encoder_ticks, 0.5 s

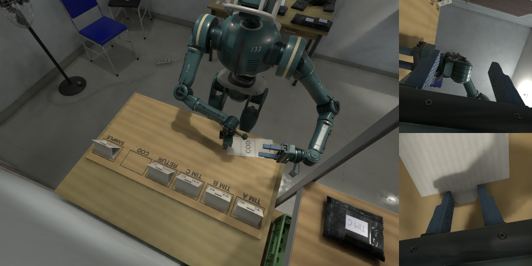R joints 53 2 -84 84 52 -91 -29, 368 65 24, 1 -3 -100, 95 32 0, 35. L joints 4 54 -10 92 145 -67 -2, 434 252 218, 26 -97 0, 2 0 100, 70. Torso joints 454. Base. Camera 929 168 1050, -47 -22 -85, -42 91 0
2653,2074,1090,3009,2641,1007,1723,35,2090,2658,1937,3098,3693,1280,2024,70,454,0,0,2048

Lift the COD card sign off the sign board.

2669,2093,1108,3055,2659,975,1736,34,2090,2659,1938,3100,3693,1281,2025,70,454,0,0,2048
